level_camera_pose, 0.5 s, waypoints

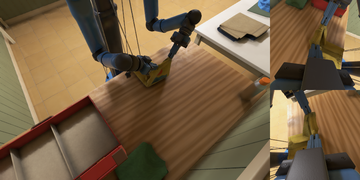R 79 578 492, 67 63 40, 51 1 -86, 4. L 178 577 570, -50 63 -59, -77 -1 64, 3. Base. Camera 1574, -4 86 52, 100 5 0
R520645373567563540551501414004 L544644392450563441423499564003 B500500500

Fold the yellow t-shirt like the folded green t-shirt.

R518646376567559545568477430001 L543646395445559441442523578002
